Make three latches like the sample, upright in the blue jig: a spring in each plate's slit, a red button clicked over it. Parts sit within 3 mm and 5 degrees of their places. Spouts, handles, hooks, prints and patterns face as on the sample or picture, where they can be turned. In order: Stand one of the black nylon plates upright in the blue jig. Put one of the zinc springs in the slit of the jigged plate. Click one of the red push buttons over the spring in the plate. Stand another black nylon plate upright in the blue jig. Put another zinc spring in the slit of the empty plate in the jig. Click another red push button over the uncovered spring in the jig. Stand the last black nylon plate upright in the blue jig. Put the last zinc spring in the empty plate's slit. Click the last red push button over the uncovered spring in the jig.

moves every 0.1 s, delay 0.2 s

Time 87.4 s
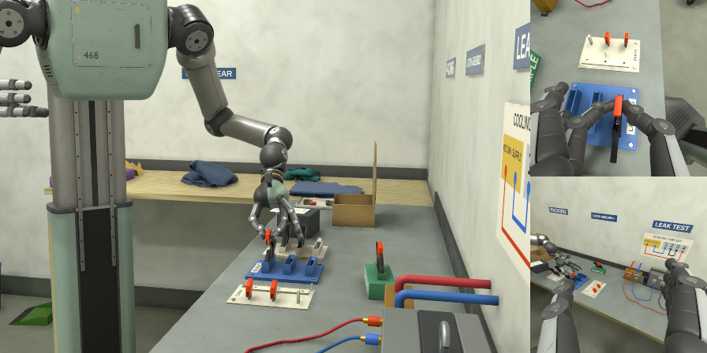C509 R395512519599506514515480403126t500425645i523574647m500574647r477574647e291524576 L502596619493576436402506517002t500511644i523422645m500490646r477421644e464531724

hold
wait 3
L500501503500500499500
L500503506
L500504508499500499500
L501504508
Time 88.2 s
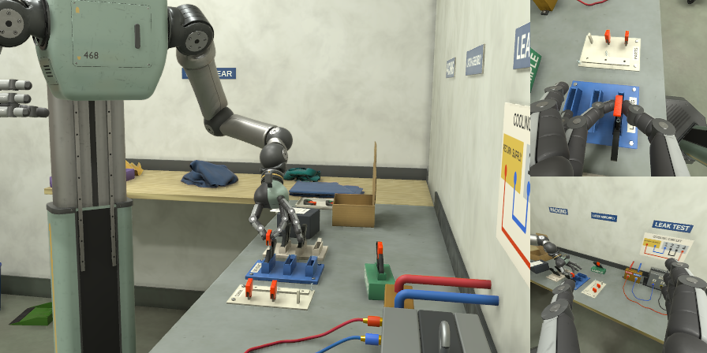C509 R395512519599506514515480403126t500425645i523574647m500574647r477574647e291524576 L502597620494576436402506517002t500511644i523422645m500490646r477423645e463531725

L502504508
L502504507
L501503506
L500502505
L500502504
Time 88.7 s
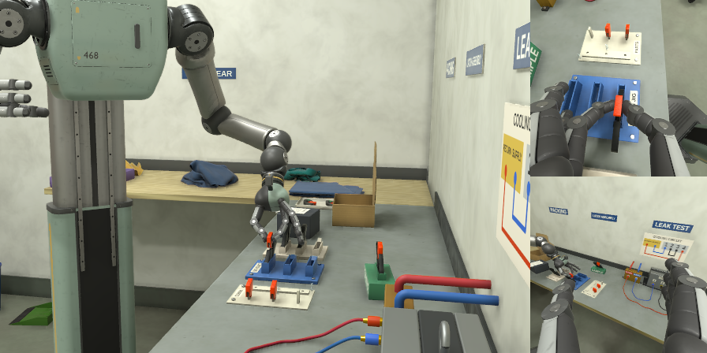C509 R395512519599506514515480403126t500425645i523574647m500574647r477574647e291524576 L503599623494576435402507517002t500511644i523422645m500490646r477423645e461530726

L500503503
L500505502
L500506501
L500504501
hold
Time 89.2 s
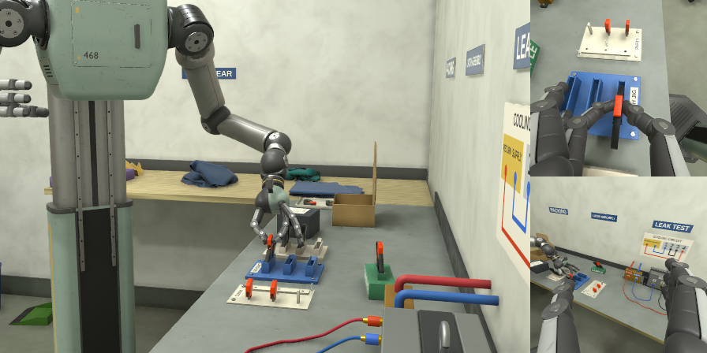C509 R395512519599506514515480403126t500425645i523574647m500574647r477574647e291524576 L503602624494576435402507517002t500511644i523422645m500490646r477423645e461530726

hold
hold
L500501501
L500503500
L500504500
L500505501
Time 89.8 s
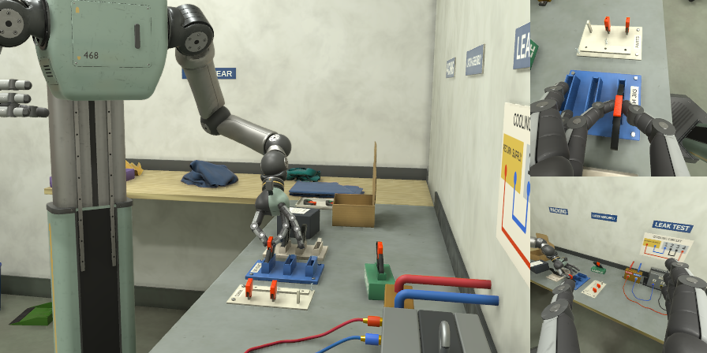C509 R395512519599506514515480403126t500425645i523574647m500574647r477574647e291524576 L503603624494576435402507517002t500511644i523422645m500490646r477423645e461530726

L500508501
L500510501
L500514501501500500500
L500517501
L501517501
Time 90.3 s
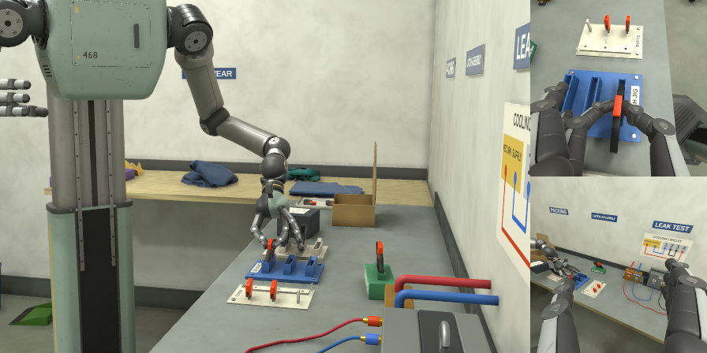C509 R394512520599506514515480403126t500425645i523574647m500574647r477574647e291524576 L503604624495575434402508517002t500510643i523422645m500490645r477423645e461531725

hold
hold
hold
L501507501
L501499501
L501496501
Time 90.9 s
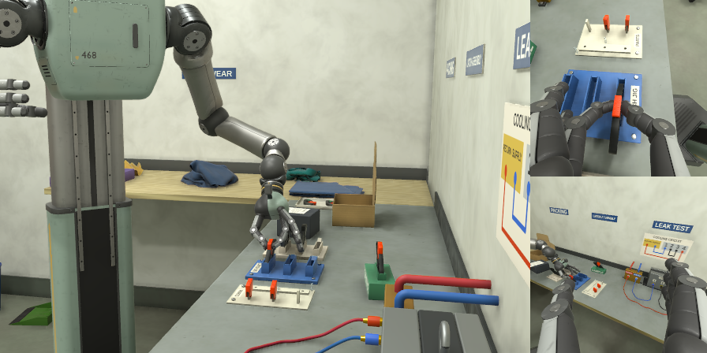C509 R394512520599506514515480403126t500425645i523574647m500574647r477574647e291524576 L502604624495575434402508517002t500509643i523422645m500489645r477423646e460531725

L501494501
L500494501
hold
hold
hold
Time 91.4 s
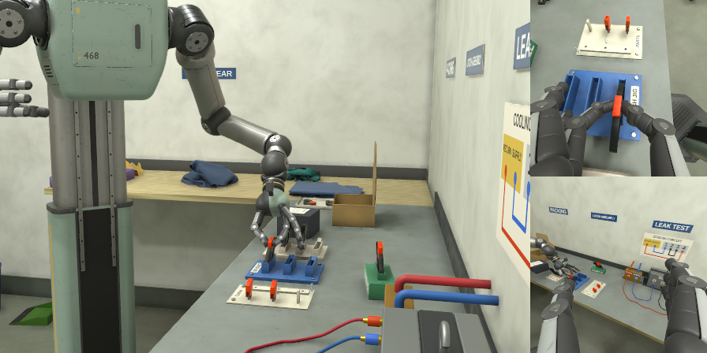C509 R395512519599506514515480403126t500425645i523574647m500574647r477574647e291524576 L503602624494576435402507517002t500510643i523422645m500490645r477423645e461530726

hold
hold
hold
L500502501
L500504501
L500504500
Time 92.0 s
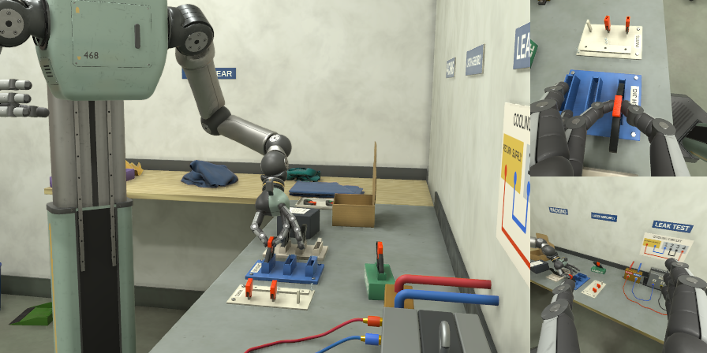C509 R395512519599506514515480403126t500425645i523574647m500574647r477574647e291524576 L503603624494576436402507517002t500510643i523422645m500490645r477423645e461530726

L500503500
hold
hold
L500501501t500507500i500487493m500503497r500487493
Lt500514499i500483490m500493499r500483490
Lt500513498i500483490r500483490
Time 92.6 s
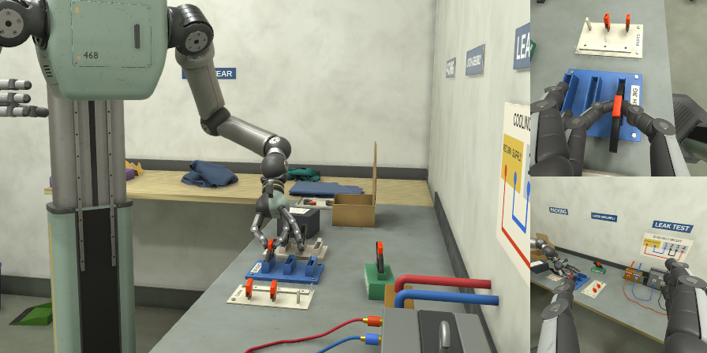C509 R395512519599506514515480403126t500425645i523574647m500574647r477574647e291524576 L503604624494576435402507517002t500510643i523422645m500490645r477422645e461531725

Lt500513498i500485489m500493499r500485489
Lt500504501i500489492m500493501r500488490
Lt500499502i500492493m500497502r500492493
Lt500496503
Lt500496502m500501502
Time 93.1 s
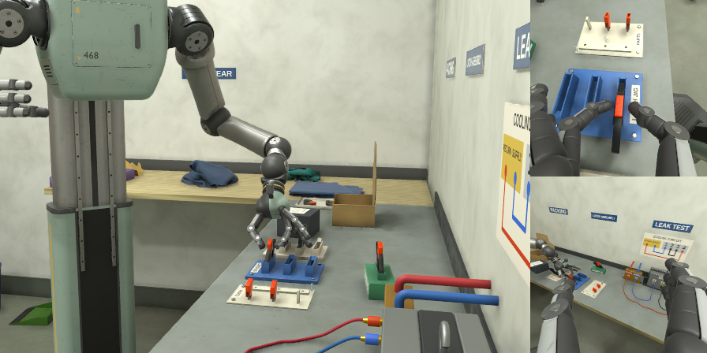C509 R395512519599506514515480403126t500425645i523574647m500574647r477574647e291524576 L503604624494576435402507517024t500524642i523399630m500482644r477400631e461531725

hold
hold
hold
hold
L499493501t500498500i500501501m500502500r500500501
L500486502t500497499m500505498r500501501
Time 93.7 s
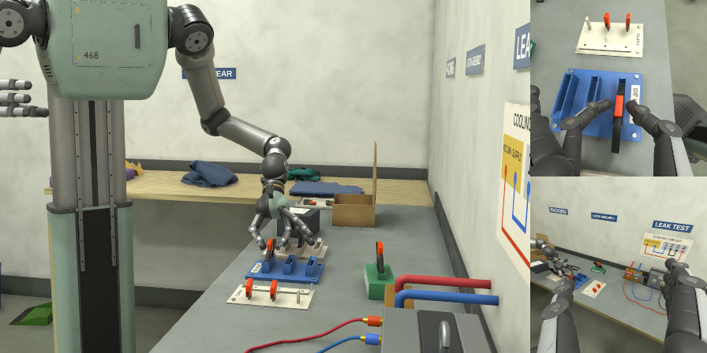C509 R395512519599506514515480403126t500425645i523574647m500574647r477574647e291524576 L503604624494576435402507517020t500520645i523397628m500482647r477397628e461531725

L504478509t500499500m500501500r500501501
L509474518t500499500i500501501
L515481532500501501500i500500501r500498498
L521492542r500497497
L524498548500500501500
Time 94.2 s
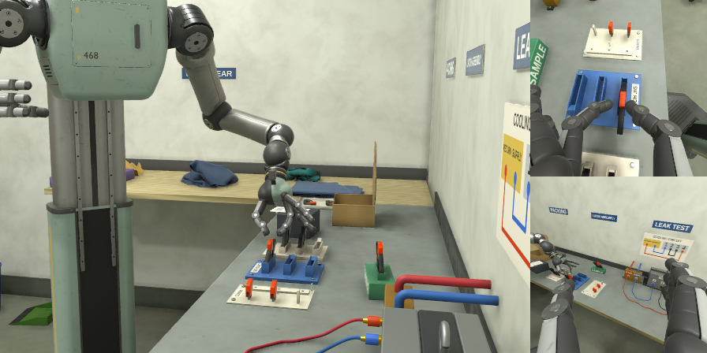C509 R395512519599506514515480403126t500425645i523574647m500574647r477574647e291524576 L507594632494576436402507517017t500518645i523398629m500484646r477399631e463524732

L525500549
L525500549
L524501548
L523502545500500501500
L521504541
